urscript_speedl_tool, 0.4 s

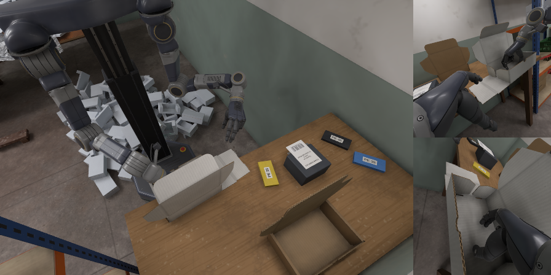R -159 787 342, 0 100 -3, 99 -1 -15, 55, tips 15 15 123, 23 85 125, 6 86 125, -10 41 65, -21 39 59. L 26 733 582, -35 83 -43, -16 40 90, 96, tips 15 13 123, 24 -106 124, 6 -106 125, -10 -40 66, -21 -39 59. Base. Camera 1643, -6 79 61, 100 8 0

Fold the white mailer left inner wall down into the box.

speedl(in_tool([0.000, 0.000, 0.000, 0.00, 0.00, 0.00]), a=5) # right
rq_move(86) # right
set_thumb([0.000, 0.000, 0.000]) # right
set_index([0.000, 0.000, 0.000]) # right
set_middle([0.000, 0.000, 0.000]) # right
set_ring([0.000, 0.000, 0.000]) # right
set_little([0.000, 0.000, 0.000]) # right
speedl(in_tool([-0.055, 0.119, 0.076, -0.02, -0.43, 0.90]), a=5) # left
rq_move(0) # left
set_thumb([0.000, 0.000, 0.000]) # left
set_index([0.000, 0.000, 0.000]) # left
set_middle([0.000, 0.000, 0.000]) # left
set_ring([0.000, 0.000, 0.000]) # left
set_little([0.000, 0.000, 0.000]) # left
set_base([0.000, 0.000, 0.000])
